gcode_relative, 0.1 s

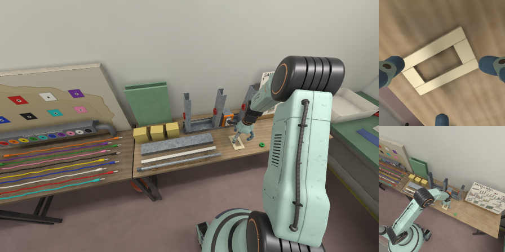R 461 -218 64, 4 -2 -100, 50 -86 3, 92, tips 0 -54 147, 46 27 147, -47 27 147. Base. Head -12 50. Camera 44 194 759, 63 -13 -77, -21 -98 0

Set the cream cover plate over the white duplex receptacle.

G91 G1 X1.1 Y0.2 Z-1.6 A0.1 B0.3 C0.0 S91.8
